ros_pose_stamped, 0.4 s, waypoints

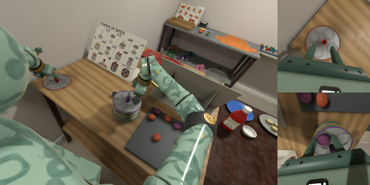R 552 -102 108, -2 9 -100, -100 -8 1, 52. L 513 414 67, 49 13 -86, 24 -97 -1, 46. Base. Camera 98 -188 605, 70 13 -70, 34 -93 16
right_pose: {position: {x: 0.5516, y: -0.1015, z: 0.1082}, orientation: {x: -0.733, y: 0.679, z: 0.035, w: 0.027}}
right_gripper: {position: 0.0517}
left_pose: {position: {x: 0.5133, y: 0.4144, z: 0.0667}, orientation: {x: -0.958, y: -0.117, z: -0.258, w: 0.035}}
left_gripper: {position: 0.0458}
base: {forward: 0.0000, left: 0.0000, turn_left: 0.000}

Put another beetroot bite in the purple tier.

right_pose: {position: {x: 0.5687, y: -0.1547, z: 0.1155}, orientation: {x: -0.782, y: 0.623, z: 0.024, w: 0.014}}
right_gripper: {position: 0.0487}
left_pose: {position: {x: 0.5133, y: 0.4143, z: 0.0669}, orientation: {x: -0.958, y: -0.117, z: -0.258, w: 0.035}}
base: {forward: 0.0002, left: 0.0001, turn_left: 0.000}
